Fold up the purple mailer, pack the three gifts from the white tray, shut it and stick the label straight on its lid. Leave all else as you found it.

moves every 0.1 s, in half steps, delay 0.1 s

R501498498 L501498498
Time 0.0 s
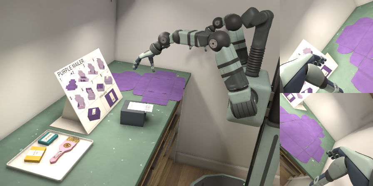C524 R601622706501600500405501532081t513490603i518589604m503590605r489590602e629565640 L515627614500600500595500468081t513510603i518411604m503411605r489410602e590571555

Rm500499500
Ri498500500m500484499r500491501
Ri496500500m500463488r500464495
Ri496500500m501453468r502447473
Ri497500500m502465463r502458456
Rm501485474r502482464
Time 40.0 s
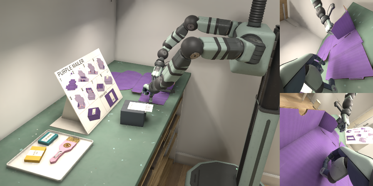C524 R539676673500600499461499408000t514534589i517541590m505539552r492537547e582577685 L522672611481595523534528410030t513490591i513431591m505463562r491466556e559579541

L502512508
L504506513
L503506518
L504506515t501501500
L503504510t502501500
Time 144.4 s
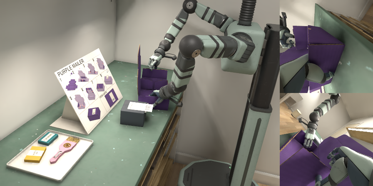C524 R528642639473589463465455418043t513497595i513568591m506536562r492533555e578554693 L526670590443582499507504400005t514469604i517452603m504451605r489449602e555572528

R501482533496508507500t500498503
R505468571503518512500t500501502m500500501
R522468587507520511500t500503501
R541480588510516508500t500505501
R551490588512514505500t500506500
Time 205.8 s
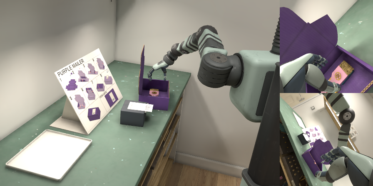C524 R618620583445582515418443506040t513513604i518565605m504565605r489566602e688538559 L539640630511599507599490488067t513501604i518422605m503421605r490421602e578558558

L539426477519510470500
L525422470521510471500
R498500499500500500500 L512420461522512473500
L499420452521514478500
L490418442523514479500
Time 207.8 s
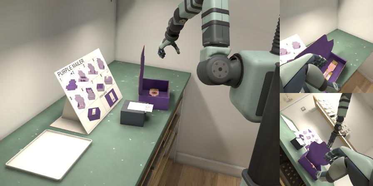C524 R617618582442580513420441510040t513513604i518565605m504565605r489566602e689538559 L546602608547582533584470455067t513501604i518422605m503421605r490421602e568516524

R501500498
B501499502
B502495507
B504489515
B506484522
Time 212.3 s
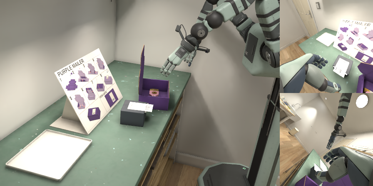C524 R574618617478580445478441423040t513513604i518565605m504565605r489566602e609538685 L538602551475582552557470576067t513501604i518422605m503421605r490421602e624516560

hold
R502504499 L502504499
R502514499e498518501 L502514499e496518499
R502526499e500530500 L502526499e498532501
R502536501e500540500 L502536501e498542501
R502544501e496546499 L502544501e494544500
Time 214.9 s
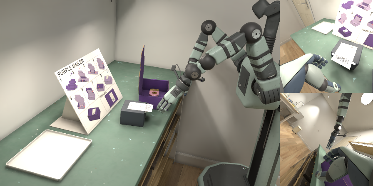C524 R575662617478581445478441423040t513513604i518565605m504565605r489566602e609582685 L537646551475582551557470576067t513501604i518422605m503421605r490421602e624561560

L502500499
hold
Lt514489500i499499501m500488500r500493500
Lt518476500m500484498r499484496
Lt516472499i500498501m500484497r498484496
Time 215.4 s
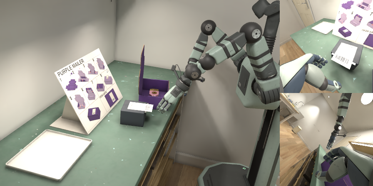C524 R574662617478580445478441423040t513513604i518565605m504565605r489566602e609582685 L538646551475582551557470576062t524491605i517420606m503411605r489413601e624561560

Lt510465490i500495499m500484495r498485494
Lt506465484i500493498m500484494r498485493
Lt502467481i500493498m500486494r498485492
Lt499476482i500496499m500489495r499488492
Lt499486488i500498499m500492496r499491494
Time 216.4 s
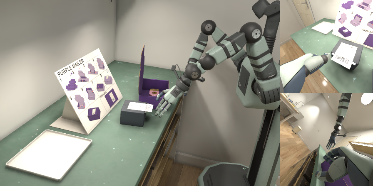C524 R574662617478580445478441423040t513513604i518565605m504565605r489566602e609582685 L537646551475582551557470576024t546432571i517412605m503379592r485379583e624561560

Lt506496493r500499499
Lt504497494i500497499
L501500502t502498496
Lt501499497
Lt500499498
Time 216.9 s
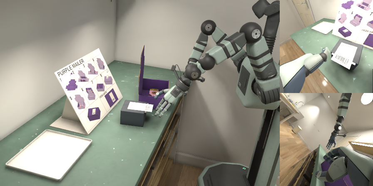C524 R574662617478580445478441423040t513513604i518565605m504565605r489566602e609582685 L537646552475582551557470576021t553427561i517411604m503376591r485378582e623561560

Lt500499498
hold
Rt505503500i500506500m500506500r500505500
Rt507507501i499508500m500507501r501507500 Lt500500499
Rt507512499i499505500m500507501r501507500
Rt506517496i499503501m500508501r500507500
Rt506517495m500508501r499507500
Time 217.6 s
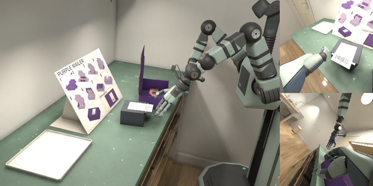C524 R574662617478580445478441423038t520522604i517572605m504573606r490573602e609582685 L537646552475582551557470576020t553426559i517411604m503376591r485378582e623561560

Rt505516493i500502500m500508500r499507499
Rt504516492i500504500m500508500r499507499
Rt503515491m500508499r499507499
Rt502513491m500508499r499507499
Rt501511493i500502500m500508499r499507498
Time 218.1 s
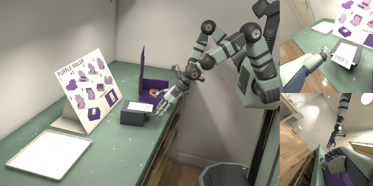C524 R574662617478580445478441423022t527547593i517577606m504586606r488585601e609582685 L537646552475582551557470576021t553427559i517411604m503376591r485378582e623561560

Rt501509494i500502500m500508498r499507498
Rt501508495i500502500m500508498r499507498
Rt503508494i500502500m500508498r500507498
Rt505508493i500502500m500508498r500507497
Rt506505495i500503500m500508497r500507497
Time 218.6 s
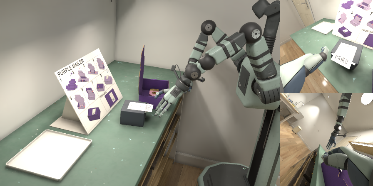C524 R574662617478580445478441423015t532562583i517580606m504600603r487597597e609582685 L537646552475582551557470576021t553427559i517411604m503376591r485378582e623561560

R500500500t507502497i501503500m500507497r499507497
Rt508500497i501504499m500507496r499507496
Rt508500497i501506498m500507496r499507496
Rt508500497m500507496r499507496
Rt507501496i500504499m500506497r500506496
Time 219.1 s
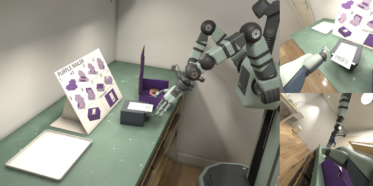C524 R574662617478580445478441423021t544564577i518585606m504611598r486608592e608582685 L537646552475582551557470576020t553426559i517411604m503376591r485378582e623561560

Rt505503495i500504499m500504498r500505496
R500496506498504494500t503504494m500504498r500504497 L493484496504502505500
R500490521497514482500t503504494m500503498 L472450487512508515500
R498486532497522474500t503503494m500503498 L455432479521512523500
R497484536496524472500t502502495r500502499 L447442475524514527500
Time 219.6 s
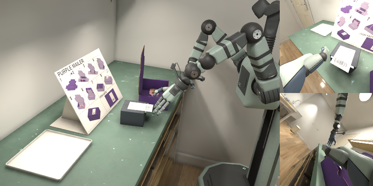C524 R574661622482582445464443426021t551569569i518588605m503617594r486614588e611580687 L531637550470574560564470570021t553427559i517411604m503377591r485378582e624561552

R497482540494524472500m500502499 L442458477524514527500
R496480545494526472500t500501497 L439472482523514525500
R495480549493526473500t499501498m500502500r500502499 L441482489523514525500
R493476552489526476500t499501498m500502499 L446490498525516524500
R492474554487528477500m500502498r500502499 L448496508525516524500
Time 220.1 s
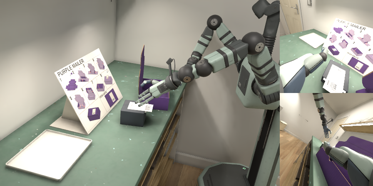C524 R572655634490582443434452443021t551571564i518588605m503621593r486617586e621574693 L515629546466551579580472553021t553427559i517411604m503377591r485378582e616571532

R490474555487528477500m500503498r499502498 L453500519525516524500
R486472556486526479500t499500499r499503498 L459504532525518524500
R484470554484526480500r500502498 L465506545525516522500
R480470555482526480500r500502498 L471508560525516522500
R476472554481526483500 L479506574525516522500
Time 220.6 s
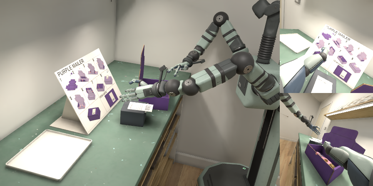C524 R568648647490576435414461467022t550571563i518588605m503624591r485620583e631570699 L504630555471527592591479535020t553426559i517411604m503377591r485378582e604589524

R471472554477526484500 L485506587526518520500
R466470551475524484500t500500499 L492504600526518520500
R461472546475522484500 L497504586521512515500
R455474541473522487500t499500499 L502500543510506508500
R450476537472522487500 L503498510
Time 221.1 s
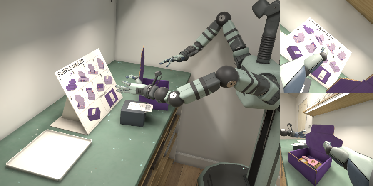C524 R556640662484559421404472498022t549571562i518588605m503624591r485622582e634573705 L501631578483502598598490517021t553427559i517411604m503377591r485378582e596601528

R446476529472520487500
R440480523470518488500
R431484519468516488500t499500500
R425486514468514488500
R421488507466514489500
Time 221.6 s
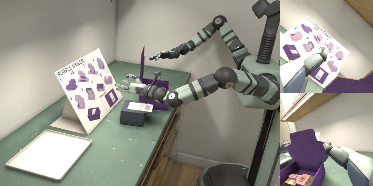C524 R538634668476537410403487520022t548571562i518588605m503624591r485622582e627581709 L501631578483502598598490517021t553427559i517411604m503377591r485378582e595602528

R417490500466512489500t501500500 L504498499
R411494493466510489500t502500501
R407496486466508491500
R403498481466508491500
R422500482471506491500t501501500
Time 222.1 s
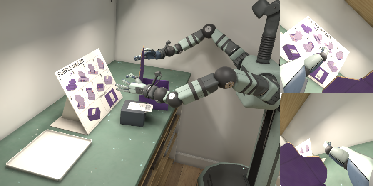C524 R512632665471509405405506530022t550571562i518588605m503624591r485622582e611597706 L501631578483502598598490517020t553426559i517411604m503377591r485378582e596602528

R464500489
hold
hold
R504498499t501500500
R501500498500500500500
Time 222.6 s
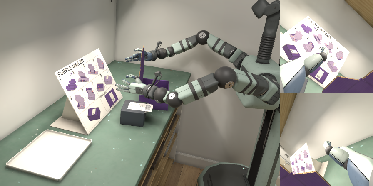C524 R507632664470503405405510531021t551572562i518588605m503624591r485622582e608601705 L501631578483502598598490517020t553426559i517411604m503377591r485378582e596601528

Le501514487
R502498499 L502498501e507520471
Le507526467
Le509526471
Le507528473
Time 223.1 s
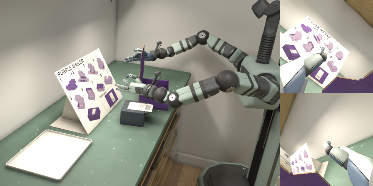C524 R507632664470503405405510530021t551572562i518588605m503624591r485622582e608602705 L501631578483502598598490517021t553427559i517411604m503377591r485378582e598606521

Le504530476
Le507528479
Le503530482
L504496501e505532482
Le504534484
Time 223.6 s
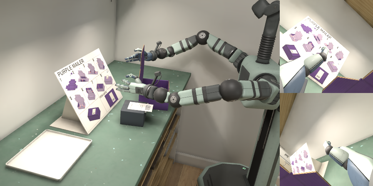C524 R507632664470503405405510530022t551572562i518588605m503624591r485622582e608602705 L501631578483502598598490517021t553427559i517411604m503377591r485378582e600613514

Le501532489
Le504532491
Le498534494
L502498499498500501500e499534496
Le496522501
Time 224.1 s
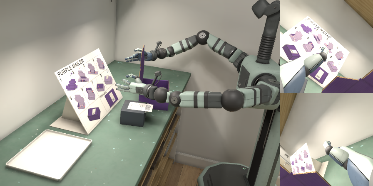C524 R507632664470503405405510530022t551572562i518588605m503624591r485622582e608602705 L501631578483503598598490517020t553426559i517411604m503377591r485378582e602621511

Re494502493
hold
hold
hold
R504498462 L504496538
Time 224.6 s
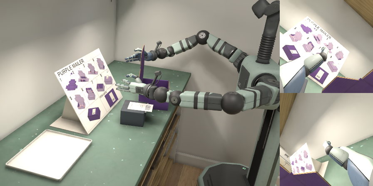C524 R507632664470503405405510530022t551572562i518588605m503624591r485622582e608601704 L501631578483503598598490518021t553427559i517411604m503377591r485378582e602622511

R505496428 L508494573
R510494425498502501500 L514494575e478504527
R515496442 L518496557502500501500
R524496458498504499500t499500500 L526496543504498501500
R527496472496508499500 L532496526504492499500
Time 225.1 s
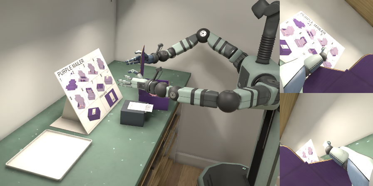C524 R509631649469502405406510532022t551572562i518588605m503624591r485622582e607595699 L504630594482502598598490518021t553427559i517411604m503377591r485378582e599622515

R532496481494518500500t499499501 L538496517506482498500t498501501
R537494475491526498500 L541494520508474498500t500503501
R531494469491532498500 L537494527508470498500t503505501
R517498470494536500500t499500500 L524496529506466498500t500501501
R507500471494536500500 L512498530506462498500t500498500
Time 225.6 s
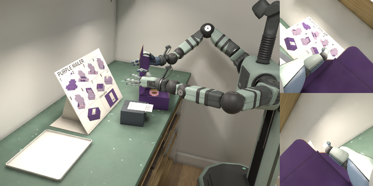C524 R516630643445497417417513554022t550571563i518588605m503624591r485622582e611587697 L512629598458497591590487541024t554430561i517411604m503377591r485378582e601621512

R501502466494536500500 L507500533506462500500t500496499
R496504464494538502500t500500499 L502502539504462501500
R494504464497536503500 L498504538504464501500e463512562
R497500474496522501500t499500500 L499502527504478501500i500502501e475514544
Rt500498501i498495502 Li500507503e490508517
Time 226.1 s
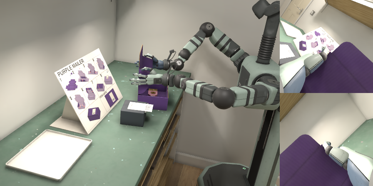C524 R515630637423495437437514576026t550571562i519594602m503624591r485622582e606588690 L512629604432494573573485567023t554426560i519405602m503377591r485378582e594622523

Rt499499500i499496501 Li499512504
R501500487498498501500t499500500 L504500513
Rt499501499
hold
R505502488 L508502514
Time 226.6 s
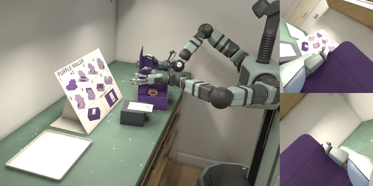C524 R515630637422494438437514577026t548571562i519596601m503624591r485622582e606588690 L512629604431494572572485568021t554426560i519409603m503377591r485378582e593622523

R522506488i499497501 L526504512
R542508488498498501500t499500499 L546508508501504502500
R551514488499498502500t500500499 L554514508501504504500
R551522488497498505500t501500500 L554520508502504506500
R546528487497496503500t502501501 L550528509501504504500
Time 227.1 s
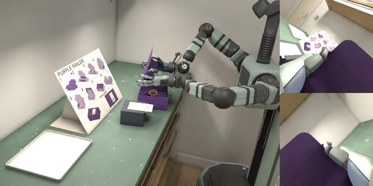C524 R525633637422492437437512577026t548571561i521595602m503624591r485622582e607588691 L522631603432491573573487567021t554426560i520409603m503377591r485378582e595620521

R540528489498494501500i499498501 L544530509501506502500
R526520491 L527520509
R508510492t501500501 L511510509
Rt501500500
Rt500499501
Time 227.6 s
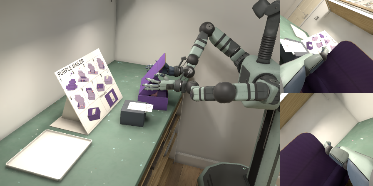C524 R531636636424491436435511575026t550572562i522597601m503624591r485622582e607586689 L528635603433490574574489566020t554426560i521410604m503377591r485378582e595615522

R502506491497496497500 L505506511501504498500
R513520488496486493500t501498500e505470451 L517520508502512493500
R526536489496476487500t502497500e511444391 L532534504501522487500
R529536492502472483500i496496502e509452369 L535540501496528485500
R526532495507470481500t500499500e500482388 L532540497491530484500
R523528502514472484500t498502501e493506423 L528534494486528485500
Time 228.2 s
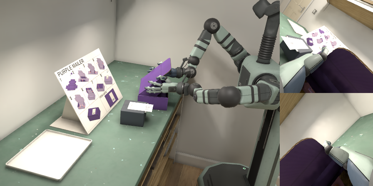C524 R537643636434498425426517565029t551570561i523599600m503624591r485622582e609576664 L534640602444497583582484555020t554426560i521411604m503377591r485378582e601618512

R524526506521472486500t496504501e489514460 L525534493478528489500t498502502
R521524507524472489500t494504500e487514491 L523530492473526493500t499501501
R519520509525476493500t499501501 L520524488474524495500
R515512510518486497500t503499501 L512514490482514497500
L507506494t501499499
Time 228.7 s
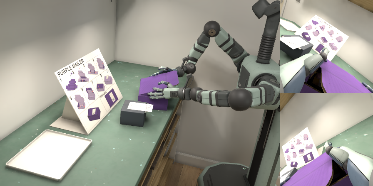C524 R543650638454521414414513549023t548573563i520594602m503624591r485622582e607579660 L540649599465520591592488538018t553427561i519416606m503377591r485378582e608614505

R502500501500498500500
Rt502499500i499499500 L502502499500500500500
hold
Ri499499500
R501498502 L500496500499502498500
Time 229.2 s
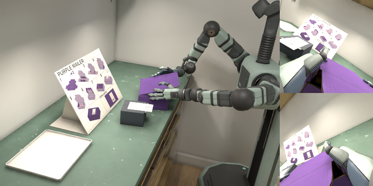C524 R543650638454521414414513549024t551572563i519593602m503624591r485622582e607579660 L540649599465521591592488538017t554426560i519416606m503377591r485378582e608614505

R497494505507490494500i499499501 L490474488498506486500
R494486508517480485500 L483446467495508474500
R493482512521476480500 L485442440484508480500
R492482510521476480500 L494456419471506491500
R489484507521476480500i499499500 L499468415465506499500
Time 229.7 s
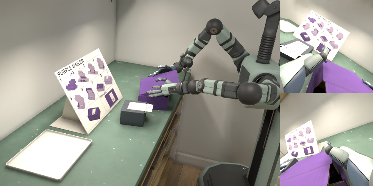C524 R542648639473538411409519536024t551572563i519592603m503624591r485622582e612574658 L537640587474536590592480534017t554426560i518417606m503377591r485378582e617604500

R485484506522476482500 L504470424461508502500e540486479
R483486505521474486500t501500500 L508470440461508502500
R480488503521472492500i499500500 L511468456463508502500
R478488502520470499500 L513464472464508504500
R475488499521468500500 L515462488462508504500
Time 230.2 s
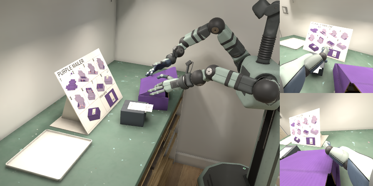C524 R537645640498555417405524518023t552572563i518591603m503624591r485622582e611575658 L539633571479562576594492532017t554426560i518417606m503377591r485378582e625598497

R474490497519470501500 L518462503462508504500
R472490495519470503500 L519462517464508504500
R470488496521468502500 L524460533464510504500
R471488493519468501500 L523462547463510502500
R473492491519470501500 L523464562464510504500
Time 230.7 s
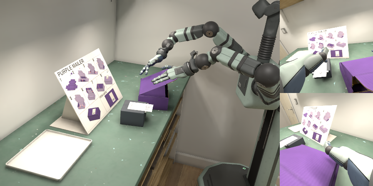C524 R529642639523571434403522490023t552572563i517591603m503624591r485622582e604583664 L545622575482585549597507523017t554426560i518417606m503377591r485378582e625582508

R473496491519470503500 L524468572464510506500
R473502485518472503500 L522474581466510505500
R471510479515476502500e460598542 L520482588468510505500
R466530468509486502500e466596520 L518492597468512505500
R463554456e473588487 L514502604467512507500
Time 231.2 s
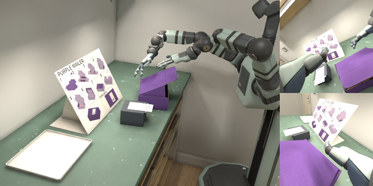C524 R520646634535580451407523472023t552572563i517591603m503624591r485622582e594605673 L550617597481596521598517510017t554426560i518417606m503377591r485378582e622566535

R478566452e482566474 L506520604467512509500
R495562468501500502500 L498536598469512509500
R504540484 L498532569479510508500
R505514495t499500500 L501514527491504505500
hold
